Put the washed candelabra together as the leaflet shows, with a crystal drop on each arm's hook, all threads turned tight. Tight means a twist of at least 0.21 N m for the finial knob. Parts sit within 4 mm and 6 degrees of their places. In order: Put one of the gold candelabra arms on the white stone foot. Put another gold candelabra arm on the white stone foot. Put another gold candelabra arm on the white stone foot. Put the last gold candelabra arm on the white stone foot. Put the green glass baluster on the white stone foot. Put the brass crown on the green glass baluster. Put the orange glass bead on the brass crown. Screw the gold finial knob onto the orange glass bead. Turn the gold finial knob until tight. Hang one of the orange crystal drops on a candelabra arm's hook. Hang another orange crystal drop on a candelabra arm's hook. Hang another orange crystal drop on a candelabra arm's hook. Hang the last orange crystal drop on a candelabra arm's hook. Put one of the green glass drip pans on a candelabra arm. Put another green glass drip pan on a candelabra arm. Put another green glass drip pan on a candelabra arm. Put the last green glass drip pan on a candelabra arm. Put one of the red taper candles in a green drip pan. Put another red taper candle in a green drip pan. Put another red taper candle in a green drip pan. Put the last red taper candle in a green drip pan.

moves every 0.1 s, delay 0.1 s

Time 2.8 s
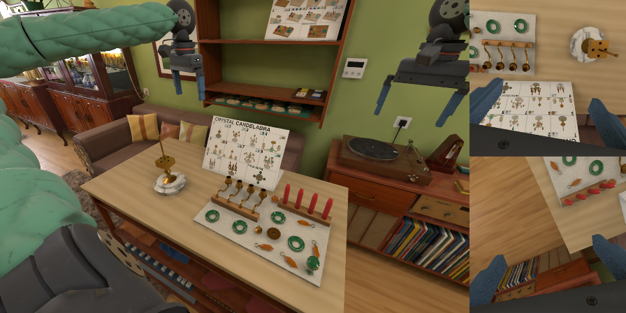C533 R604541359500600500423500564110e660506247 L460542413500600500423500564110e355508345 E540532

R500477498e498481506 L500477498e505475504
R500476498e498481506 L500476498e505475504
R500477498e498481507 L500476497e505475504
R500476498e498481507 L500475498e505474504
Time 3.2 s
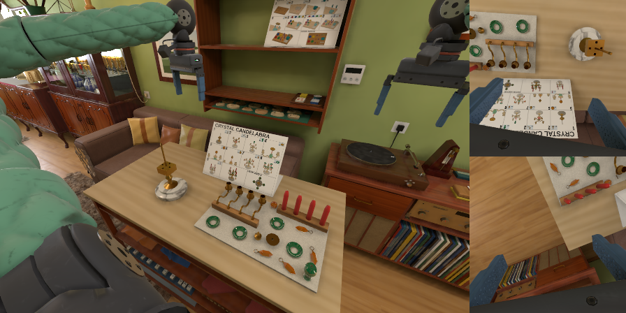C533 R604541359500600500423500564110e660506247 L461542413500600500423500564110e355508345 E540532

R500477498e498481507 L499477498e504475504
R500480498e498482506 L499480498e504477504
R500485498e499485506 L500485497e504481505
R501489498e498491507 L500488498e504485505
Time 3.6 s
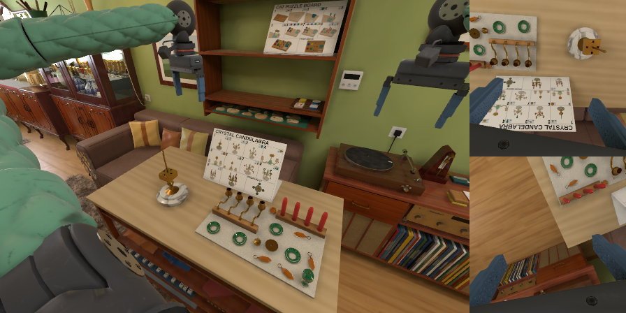C533 R604542359500600500423500564110e661507246 L461543413500600500423500564110e355509345 E540532

R501494498e498497507 L500493498
hold
hold
hold
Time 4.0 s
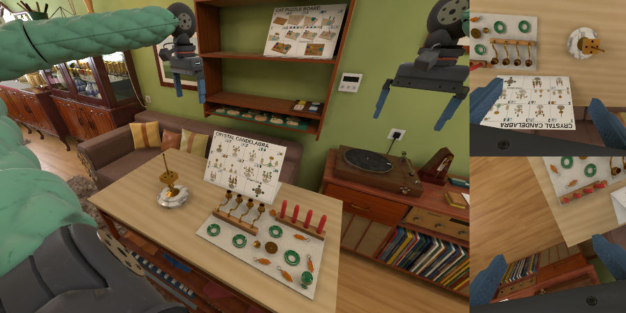C533 R604543359500600500423500564110e661507246 L461544413500600500423500564110e355509346 E540532

R499497498
hold
R500498498 B500501500
B499503500
B498507500
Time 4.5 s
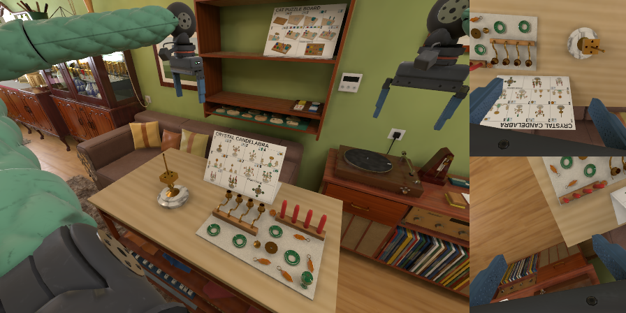C533 R604543359500600500423500564110e660507247 L461544413500600500423500564110e355509346 E540532

B498511500
B497515500
B496518500
B495522500
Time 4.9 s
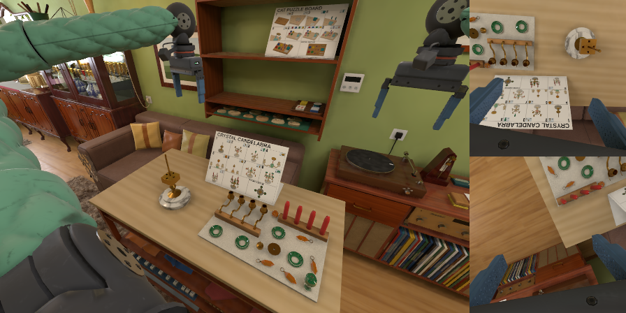C533 R604543359500600500423500564110e660507247 L460544414500600500423500564110e354510346 E540532

L499498497 B495525500
B494529500
B493531500
B492535500
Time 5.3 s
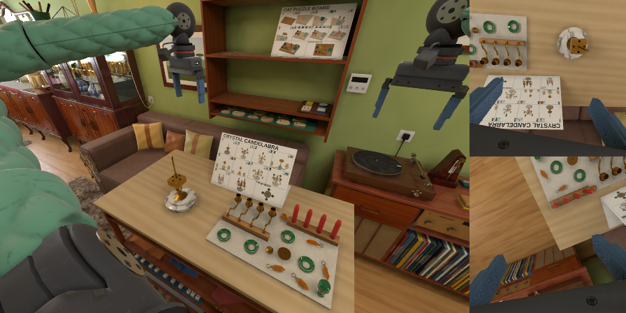C533 R604543359500600500423500564110e658507248 L460544413500600500423500564110e353510347 E540532

B492537500
B491541500
B491543499
B491546500
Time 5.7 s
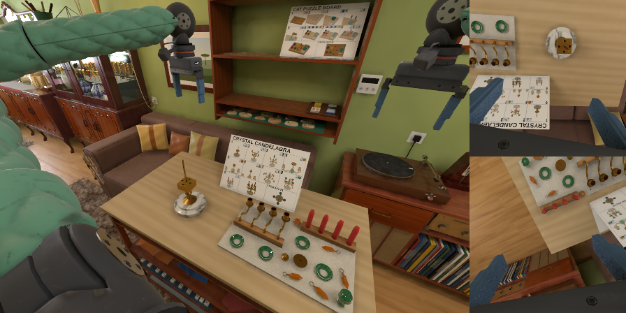C533 R604543359500600500423500564110e658507248 L460544413500600500423500564110e352510347 E540532

B490547500
B489549500
B489549500
B489551500
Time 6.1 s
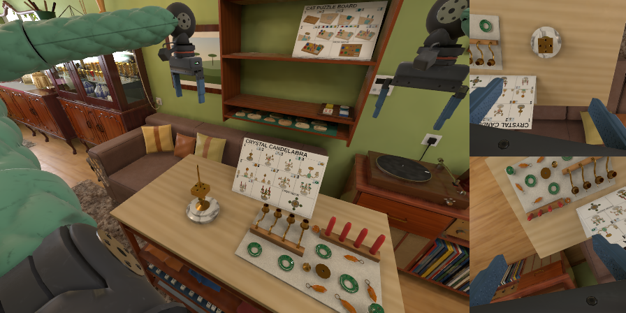C533 R604543359500600500423500564110e660507246 L460544413500600500423500564110e355510345 E540532

B489552500
B489553500
B489554500
B488554499
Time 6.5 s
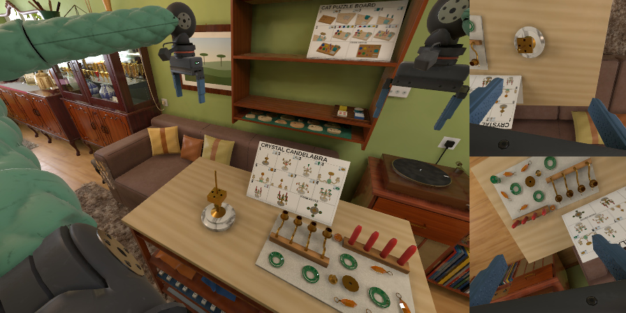C533 R604543359500600500423500564110e661507247 L460544413500600500423500564110e355509346 E540532

B488553499
B489552500
B489551500
B489551500
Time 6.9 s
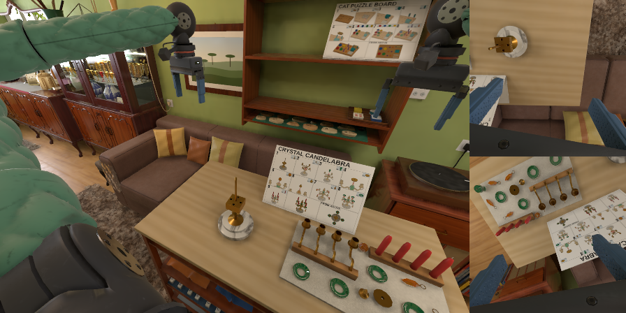C533 R604542359500600500423500564110e659507247 L461544413500600500423500564110e353509347 E540532

B489549500
B490548500
B491545500
B491545500
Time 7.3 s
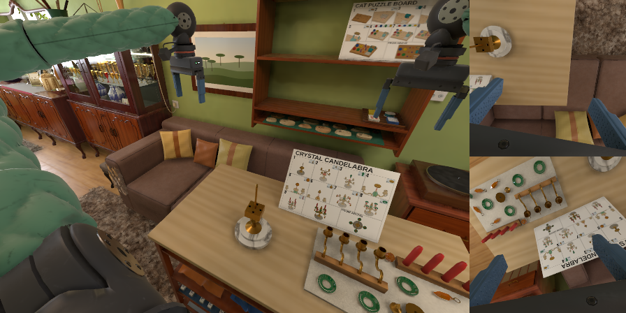C533 R604542359500600500423500564110e661507246 L461544413500600500423500564110e356509345 E540532

B491543498
B489545493
B489543492
L463482483 B490536499
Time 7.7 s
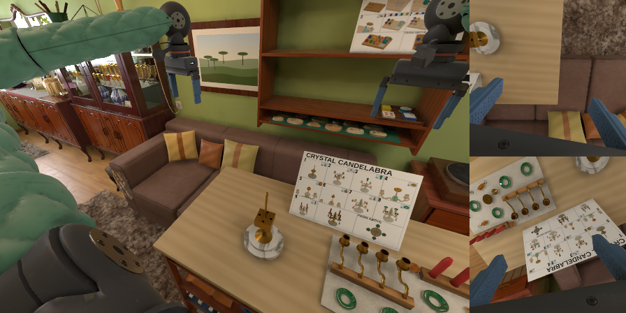C534 R597546355498600499423499564110e646504239 L455547410496600497423499564110e337516338 E540532

L463445485e516442490 B491532503
L466425492515496487500e511425475 B492531502
L473428508515496487500e510428474 B493532495
L481466531e514445487 B495524496
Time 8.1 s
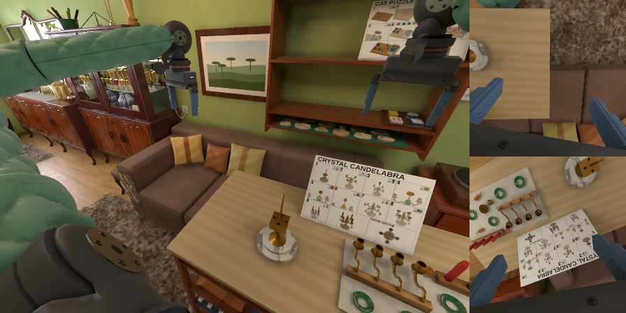C531 R593539357501600503423499564110e647504257 L452545413497600498425499566110e340517351 E540532

L490513540499498498500e521458502 B499516502
L497537530494498503500e524463509 B501511503
L500528508495499504500e522466508 B501507503
L498506489e518468504 B501503502
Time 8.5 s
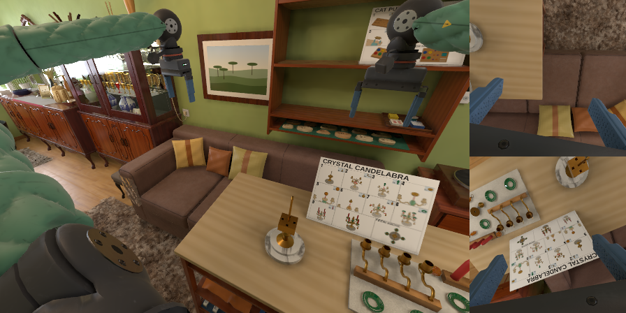C532 R594546369500600498423501564110e643507264 L450545423501600500423501564110e342513349 E540532

Le517469503
hold
hold
hold
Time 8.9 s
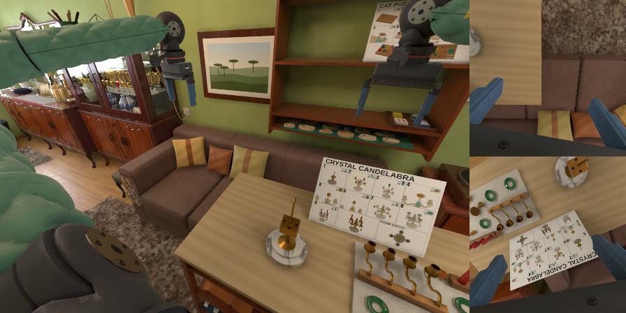C531 R594542364500600501423499564110e644506263 L451543419500600501423499564110e340515352 E540532

hold
hold
hold
hold
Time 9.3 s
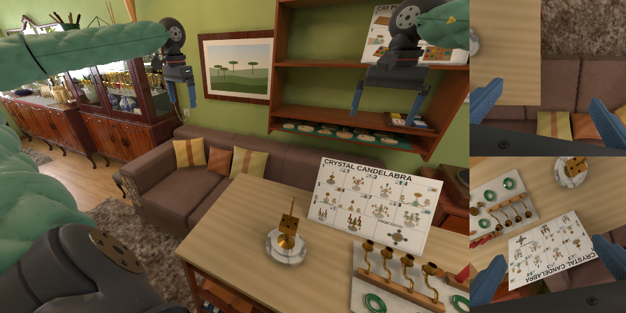C531 R593544368500600499423501564110e642507267 L450546423500600499423500564110e341516353 E540532

hold
hold
R497501500 L494499500e522442494
E487505
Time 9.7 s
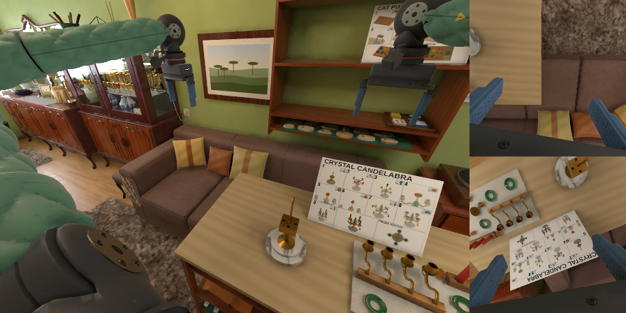C531 R594543367500600500423500564110e643507266 L450544422500600500423500564110e341514353 E540532

E460515
E425527
L492498499 E392539
R499499500 E372547
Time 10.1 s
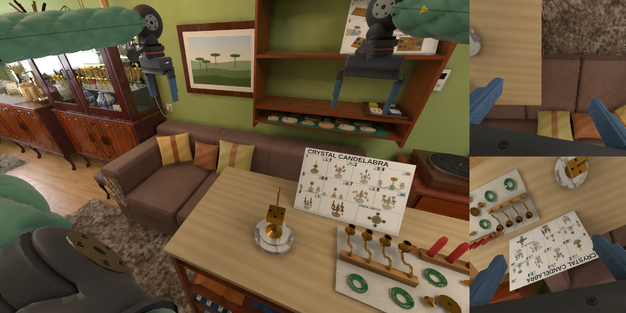C536 R566542382500600500413500549110e634505291 L416543410500600500413500549110e321509321 E529536

E367549
E379544
E407534
E444520
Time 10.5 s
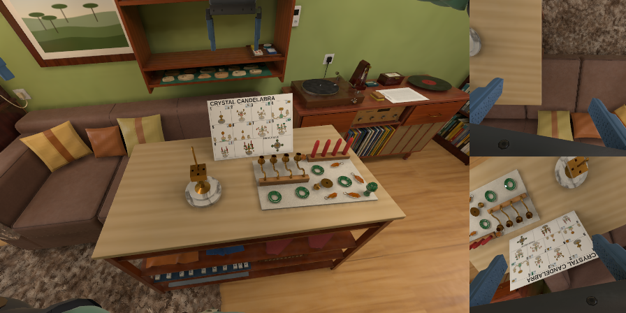C548 R478537397500600500400500498110e581500354 L334538345500600500400500497110e298505220 E499547

hold
hold
hold
hold
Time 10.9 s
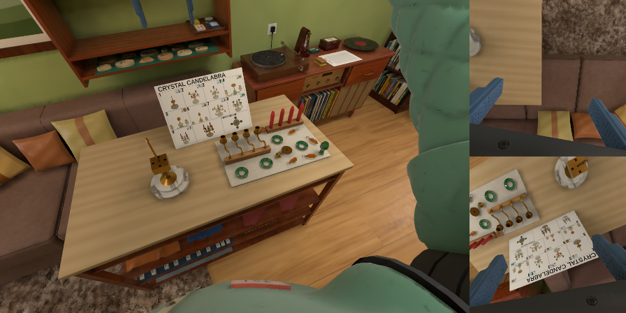C551 R455536394500600500401500484110e563499365 L320537322500600500401500484110e301504193 E491550

hold
hold
R503506502500501500460
R509513504500503500460
R517525508500508500460
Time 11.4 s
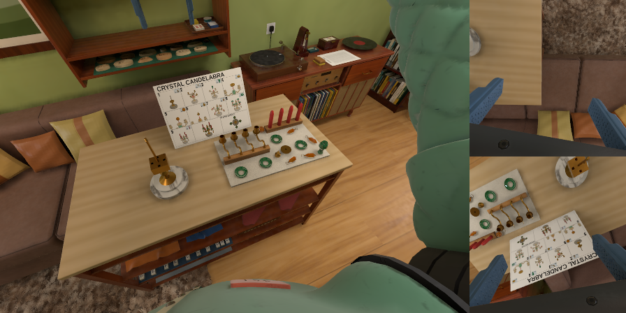C551 R457538394500600500401500486093e566500365 L320537322500600500401500484110e301504193 E491550

R523535511500513500460
R526543512499517499476
R527546512499519499500e566529492
R526548511499519499500e564528490
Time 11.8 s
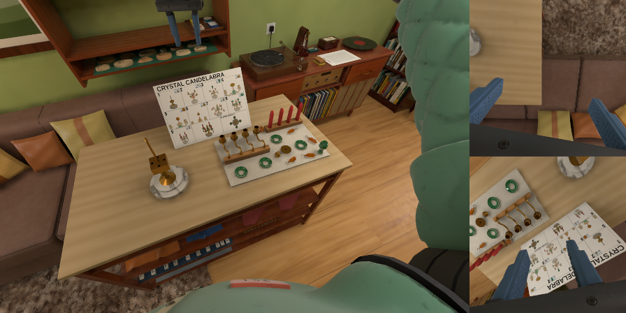C551 R467555399501600499400501509047e576508366 L320537322500600500401500484110e301504193 E491550

R525547511499519499500e563530489
R524550511499520499500e561533489
R524549511500520499500e559532488
R524550510500519499500e557532487
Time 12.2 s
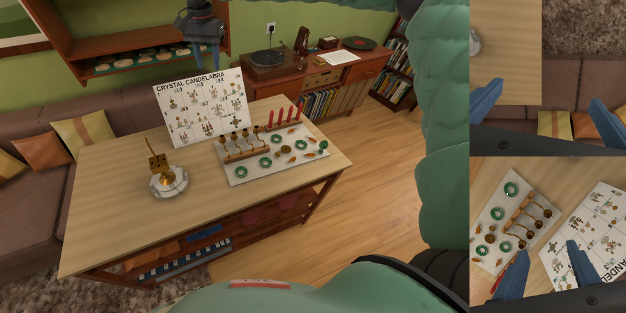C551 R477573403501600498406502533047e584514366 L319536322500600500401500484110e301504193 E491550

R524549511500519499500e555531486
R523551511499520499500e552532486
R523552510499520499500e551532485
R522552510500519499500e548533485
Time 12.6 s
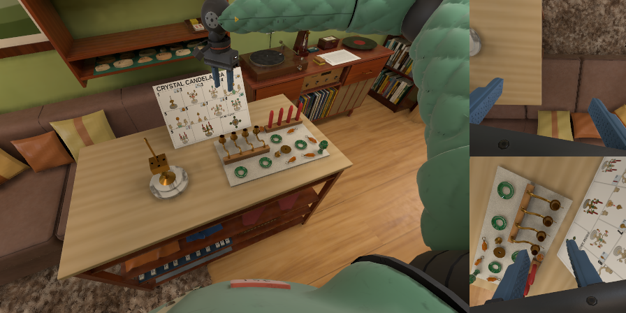C551 R487594408502600497419503559047e592524365 L319536322500600500401500484110e301504193 E491550

R522551510500519499500e544530485
R521551509500519499500
R521552508500520499500
R520553508500520499500
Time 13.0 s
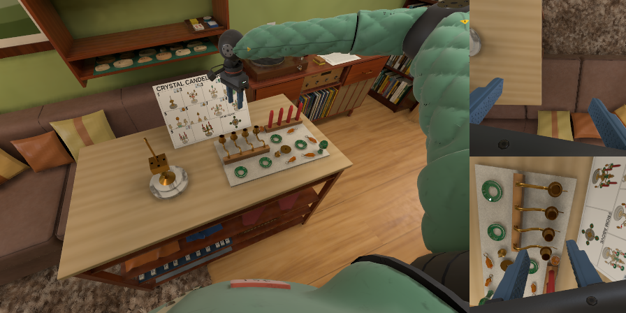C551 R497615412502600496439504579047e598533364 L319536322500600500401500484110e301504193 E491550

R518553508500520499500
R515549506499517499500e529527487
R512546503499514499500
R507535502500509499500
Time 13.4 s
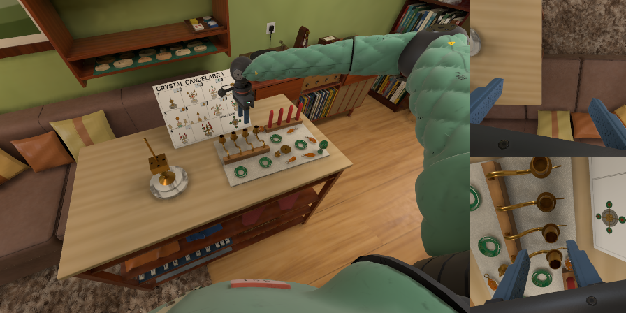C551 R506639415502600494464506593047e602545363 L319536322500600500401500484110e300504193 E491550

R503525500501505499500
R499514499
hold
hold
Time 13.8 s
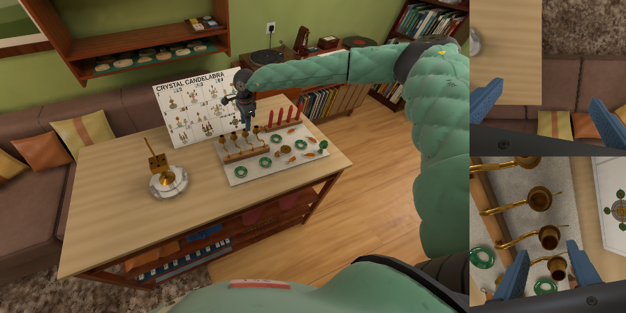C551 R507646415503600495468506595047e602549363 L319536322500600500401500484110e300504193 E491550

hold
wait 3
R496500499
hold
hold
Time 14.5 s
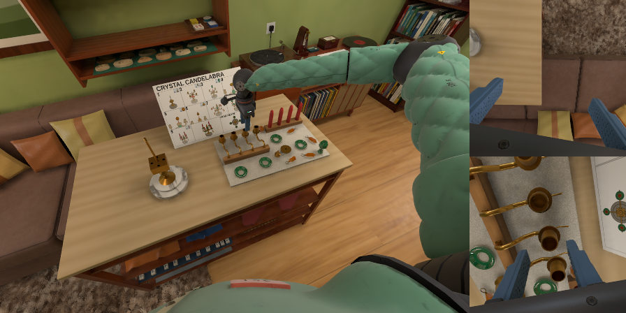C551 R506646415503600495468506595047e602549363 L319536322500600500401500484110e300504193 E491550

hold
R499509500499499500500
R499517501
R499523500499499500500
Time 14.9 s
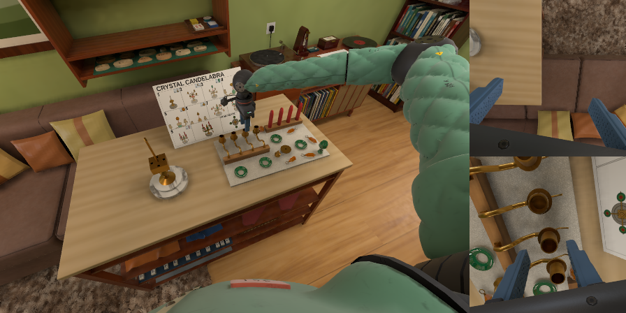C551 R506649416503600494467506594047e601551363 L319536322500600500401500484110e300504193 E491550

R499524499
R499519498
R499513498
R499507498
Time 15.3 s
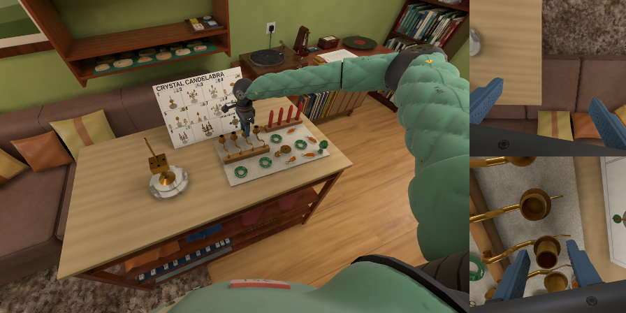C551 R506657416503600494467507594047e600555363 L319536322500600500401500484110e301504193 E491550

hold
hold
R499501500500500500460
R499501500500500500460
R498501499500500500460
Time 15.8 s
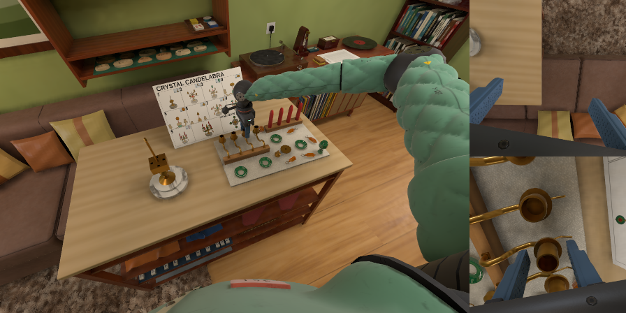C551 R506657416502600494467507594046e600555363 L319536322500600500401500484110e301504193 E491550

R498500499500500500475
hold
hold
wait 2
R498490500
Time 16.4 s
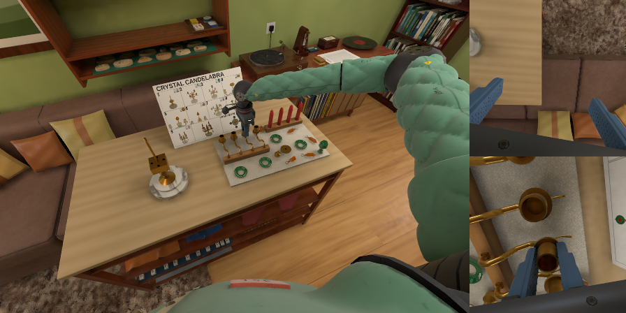C551 R506657416502600494467507594024e600555363 L319536322500600500401500484110e300504193 E491550

R498479500e524492489
R498472501
R497472500
R495473499500504500500
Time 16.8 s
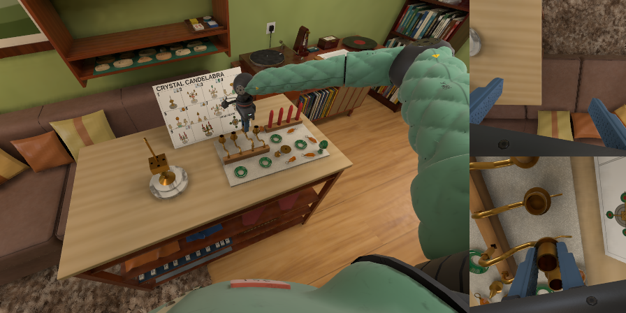C551 R506649416502600494467506594024e601551363 L319536322500600500401500484110e300504193 E491550

R493474497500508500500
R489474494500512499500
R485475489500516499500
R480476485501518499500
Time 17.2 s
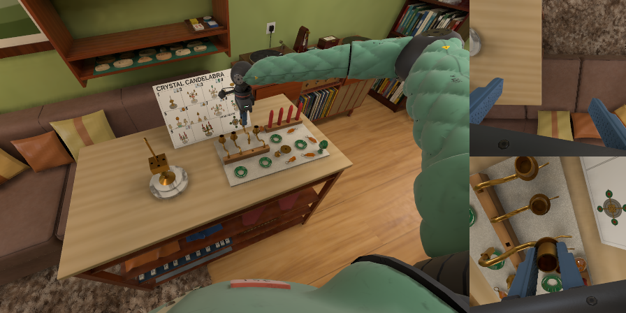C551 R503636414502600494483506598024e601545363 L319536322500600500401500484110e300504193 E491550

R477477483501519499500e519493491
R475479480501520499500e517494492
R475482480500520499500e517494492
R474485478500520499500
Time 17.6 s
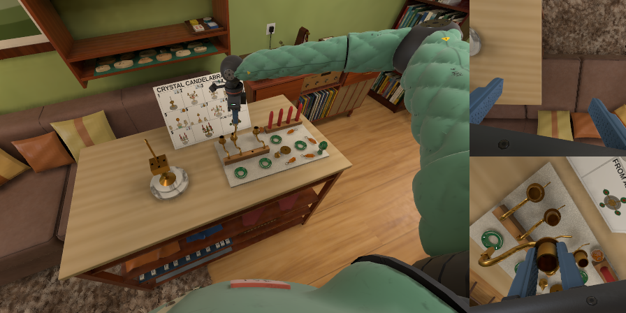C551 R495629407502600496509504600024e598542364 L319537322500600500401500484110e300504193 E491550

R474483479501520500500
R473485478501520500500
R473486477501520499500
R473487477500520499500
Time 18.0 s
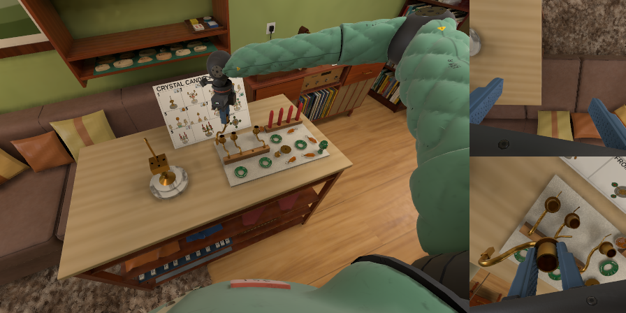C551 R483621397501600497541502591024e590536367 L319537322500600500401500484110e301504193 E491550

R473488478500520500500e515497494
R473489477501519500500e515496494
R473489477501519500500e516496494
R473490477500520500500
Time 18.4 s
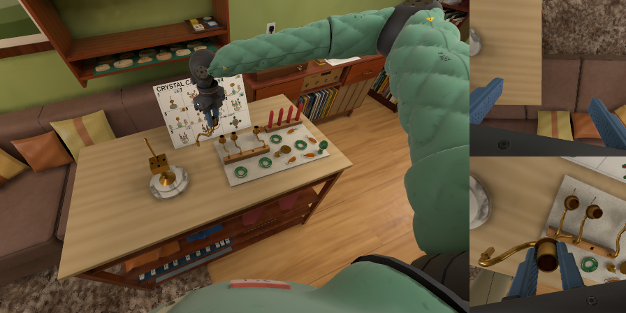C551 R472616388501600498565501576024e582532369 L319537322500600500401500484110e301504193 E491550

R472490477500520500500
R473491477501520500500
R472492476501520500500
R474494478500517500500
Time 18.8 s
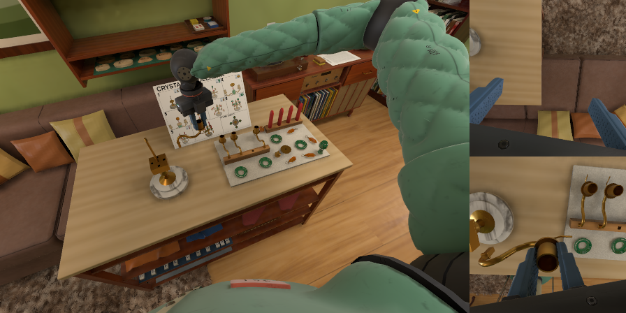C551 R463612379500600499583501556024e575530371 L319537322500600500401500484110e301504193 E491550

R477497481500514500500
R481500485500511500500
R485503487500507500500
R491504492500503500500
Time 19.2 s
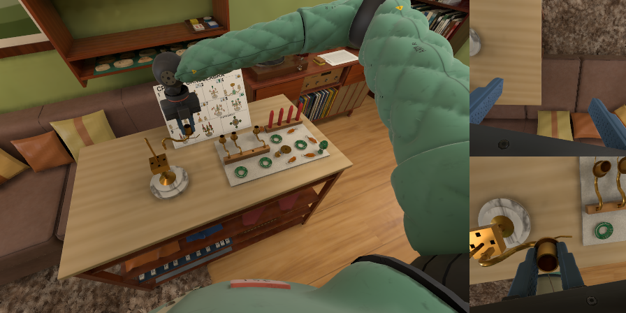C551 R454611372500600499592500540024e567529373 L320537322500600500401500484110e301504193 E491550

hold
hold
hold
hold
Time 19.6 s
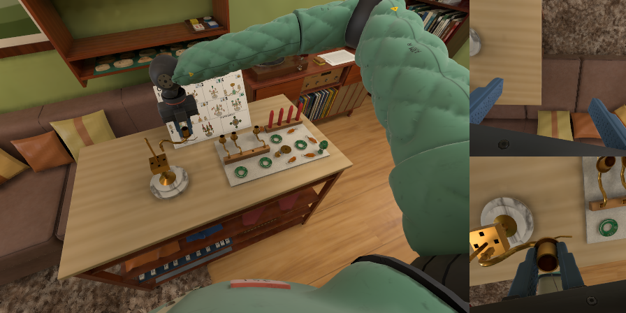C551 R453612370500600499592500538024e564530373 L320537322500600500401500484110e301504193 E491550

R496509499e536504494
R493517497e533508495
R492520496e532512496
R494518497501499500500e534512496
